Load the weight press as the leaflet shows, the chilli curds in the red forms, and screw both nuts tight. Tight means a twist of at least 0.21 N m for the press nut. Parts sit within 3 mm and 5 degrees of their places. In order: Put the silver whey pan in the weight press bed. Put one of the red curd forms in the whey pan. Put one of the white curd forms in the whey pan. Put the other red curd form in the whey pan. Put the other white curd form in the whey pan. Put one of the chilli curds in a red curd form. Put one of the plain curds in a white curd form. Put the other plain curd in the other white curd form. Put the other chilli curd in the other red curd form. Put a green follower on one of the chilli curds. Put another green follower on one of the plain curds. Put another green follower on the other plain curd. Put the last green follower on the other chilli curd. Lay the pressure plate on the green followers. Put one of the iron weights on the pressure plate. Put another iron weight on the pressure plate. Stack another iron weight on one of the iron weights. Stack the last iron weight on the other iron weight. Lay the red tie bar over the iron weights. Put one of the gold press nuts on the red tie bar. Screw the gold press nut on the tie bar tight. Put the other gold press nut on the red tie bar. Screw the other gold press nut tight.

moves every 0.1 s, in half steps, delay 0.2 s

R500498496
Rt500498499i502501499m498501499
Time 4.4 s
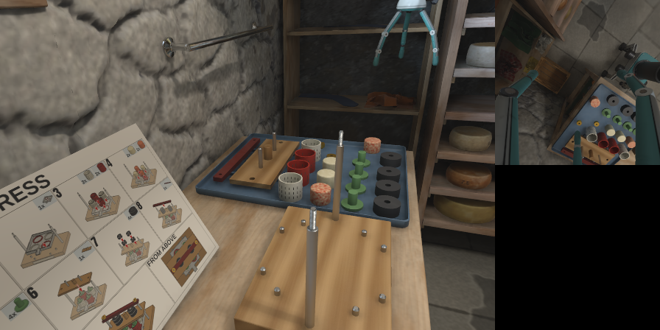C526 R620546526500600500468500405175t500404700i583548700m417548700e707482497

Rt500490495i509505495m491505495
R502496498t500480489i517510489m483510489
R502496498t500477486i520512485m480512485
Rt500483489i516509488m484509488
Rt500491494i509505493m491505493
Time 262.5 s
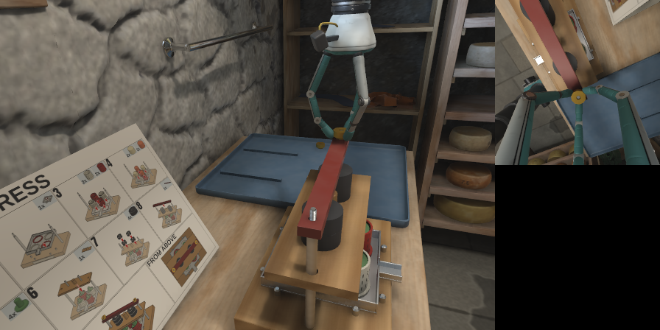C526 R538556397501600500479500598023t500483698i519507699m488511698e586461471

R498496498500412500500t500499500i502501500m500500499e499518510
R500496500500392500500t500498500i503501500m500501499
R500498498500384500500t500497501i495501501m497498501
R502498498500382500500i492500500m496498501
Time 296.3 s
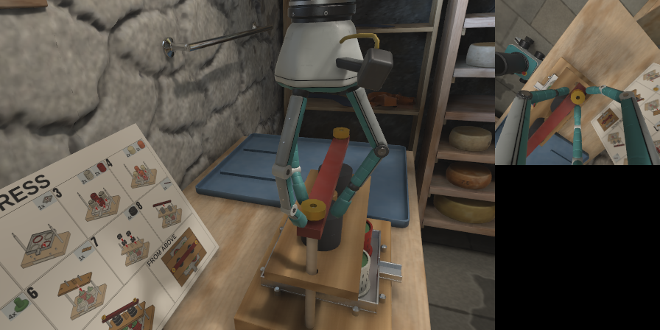C526 R513555334500600500400500499040t500474699i522513699m477513699e564469411

R502498498502350500500e494524502
R502498498500350500500
R502498500500350500500
R502498500500350500500e494526506
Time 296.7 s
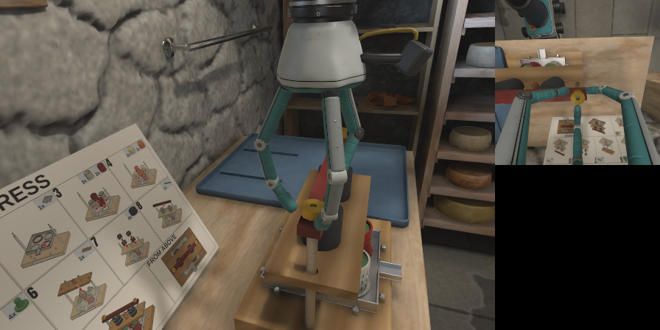C526 R513555334500600500433500426040t500474699i522513699m477513699e563473412

R502498500502350500500
R502498498502350500500
R502498498502350500500e496524500
R502500500500350500500
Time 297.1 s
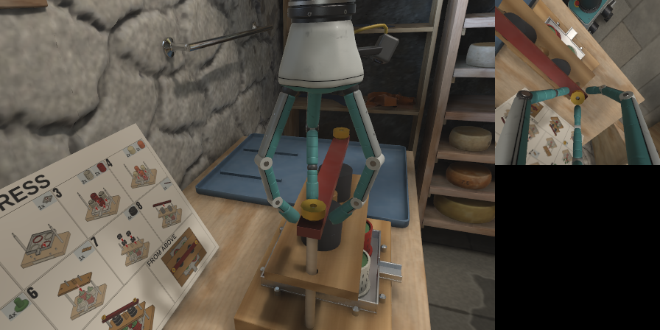C526 R513555334500600500509500400040t500474699i522513699m477513699e562477413

R502498500500350500500e498516504
R502498500500350500500
R502498498502350500500e500514500
R502498498502350500500
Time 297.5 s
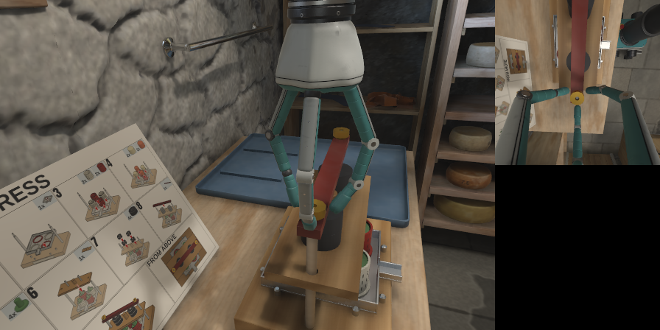C526 R513555335500600500579500439040t500474699i522513699m477513699e561481413

R502498498502350500500e500514500
R502498500500350500500
R502498498500350500500t500504500i496497500m504497500e498514500
R502500498500350500500t500510500i491494500m509495500
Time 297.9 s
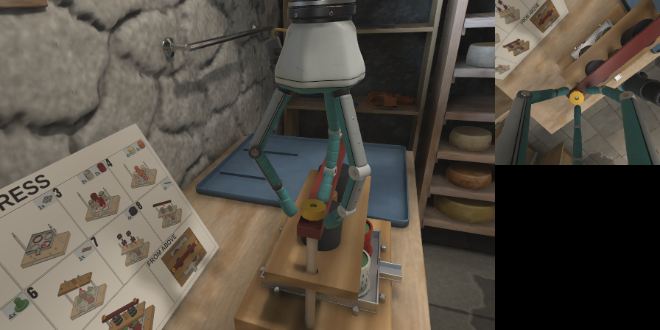C526 R513555334500600501599500516040t500474699i522513699m477513699e561483413

R502498498500374500500t500510500i490494500m510494500e498506500
R502498500500414500500t500501500i497498499m503499499
R504498500500480500500t500507497i490494495m510495496
R504500498500550500500t500515494i481488491m519489491
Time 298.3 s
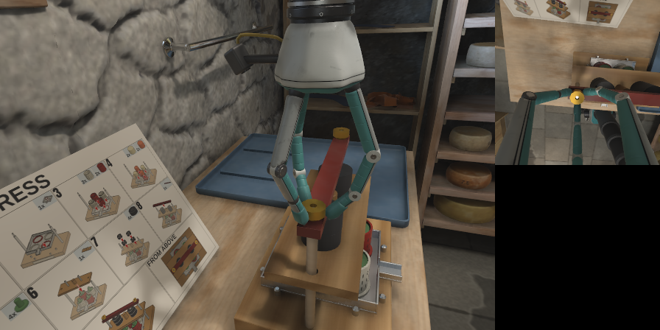C526 R513555334500600500564500577026t500480700i516510700m483509700e561484413

R502498498500604500500t500519493i477486490m522487490e500494496
R502498498500636500500i477488491
R502496500500648502500i476489491
R504496500500650502500i476490490m519485491e502488502
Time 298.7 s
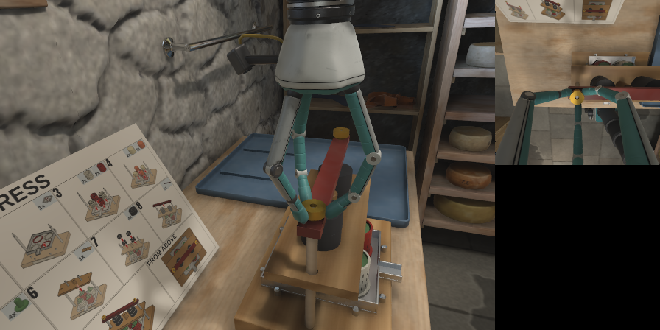C526 R513555334500600500588500547023t500482698i516507698m486510698e561484413

R502496500500650502500t500511496i484494494m512489495
R502496500500652500500t500511497e502480494
R502496498498652500500i485493495
R502496500498652500500e502478496
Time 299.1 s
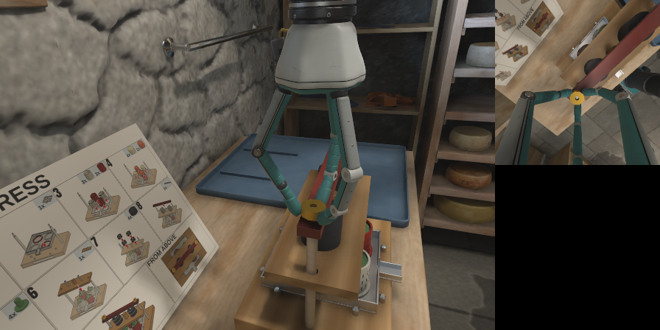C526 R513555334500600500594501467023t500482698i515508698m484509698e561482413

R502496500500652500500
R502498500500652500500
R502498500500652500500e502484494
R502498500500652500500
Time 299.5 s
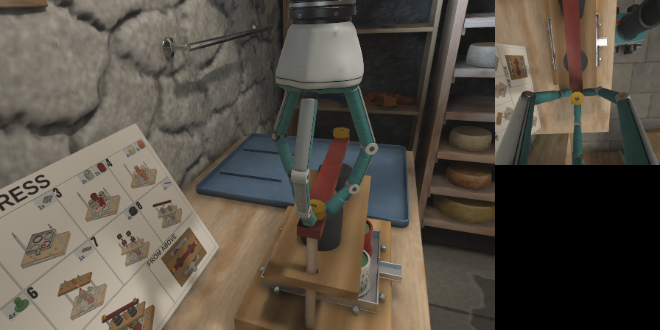C526 R513555334500600500539500408023t500482698i515509698m484509698e561479413

R502496500500652500500e506474494
R502498500500652500500t500513496i482491493m516487493
R502496500500652500500t500515495i480489492m519486492
R502498500500652502500t500516494i477488490m521484490e506476494
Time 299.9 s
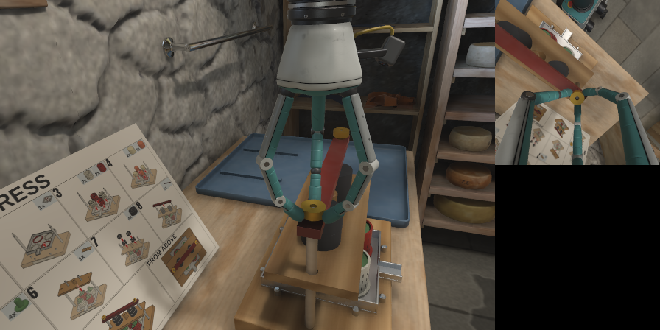C526 R513555334500600500458500409023t500482698i515509698m484509698e562475412

R502498502500652502500t500513496i481490493m517487493
R504496502500652502500t500511497i484492494m514488494e508470494
R504496502498652500500t500513496i481491493m517486493
R504496502498652500500t500515495i478489491m519485491e509468488
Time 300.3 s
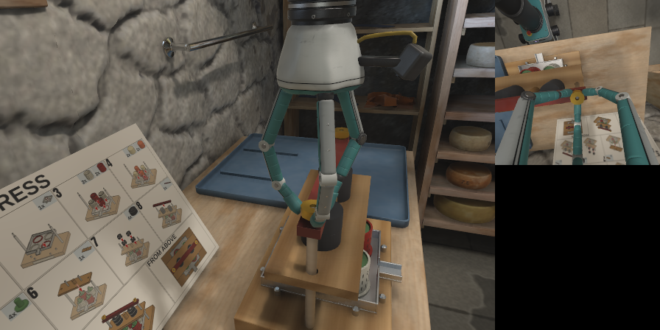C526 R513555334499600501405500470023t500482698i515509698m484509698e563471411

R504498502498650500500t500516494i477488490m520484490
R504498502500650500500m520484491e511466483
R504496500500650500500
R504496500500652500500e515464479
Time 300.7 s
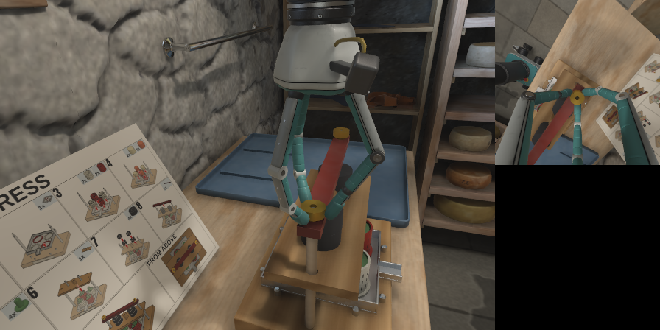C526 R513555334500600500413500550023t500482698i516508698m485509698e565466409

R506496500500652500500
R506496500500652500500i477490491e518462473
R506496500500628500500
R506496500500584500500
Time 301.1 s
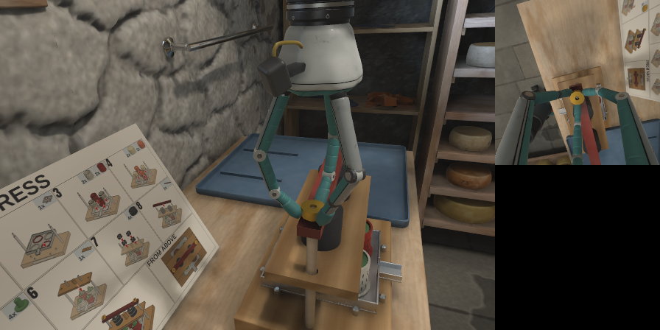C526 R513555334500600500478499598023t500482698i515508698m485509698e567461406

hold
hold
hold
hold
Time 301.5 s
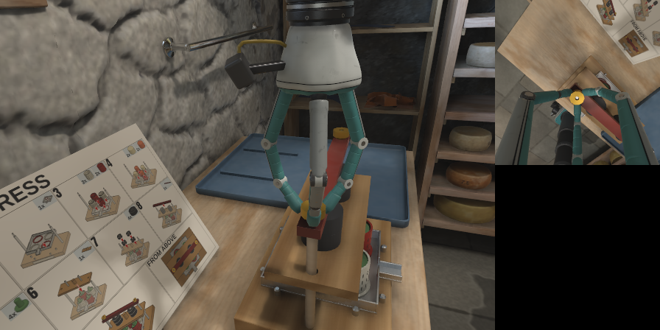C526 R513555334500600501515499599023t500482698i515508698m485509698e568458404

R506496498500496500500t500513496i482492494m515488494
R506496498500486500500t500504499i494497498m505496498
R506496498500446500500t500499500i501500500m499500500
R506496498500404500500t500499500i501500500m499501500e489526519
R504498500500370500500t500498500i501500500m499501500
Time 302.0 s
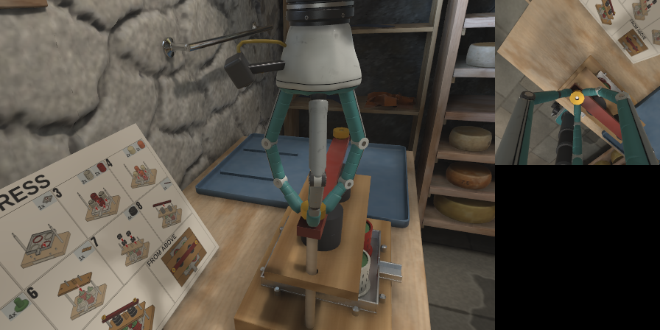C526 R513555334500600501512499599024t500481698i516509699m484509698e568458404

R504498500500356500500t500498500i501500500m498501500e484538525
R502498500500352500500i502501500m498502500
R502498498500350500500m498501500e487536519
R502498498500350500500i501500499
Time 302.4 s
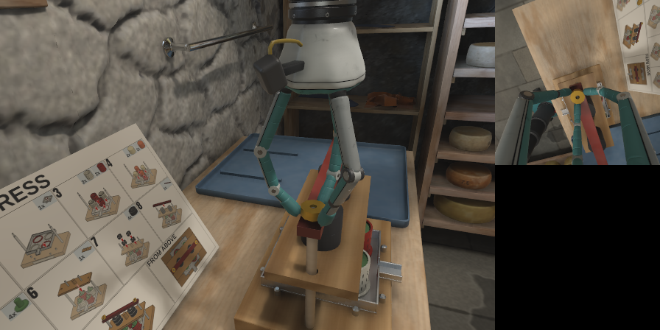C526 R513555334500600500448499585030t500478698i518510699m482510698e566464408

R502498500500350500500t500499500i502501500m498501500
R502500500502350500500t500497501i503502501m497502501e489534509
R502500500502350500500
R502498500502350500500t500498501e494528508
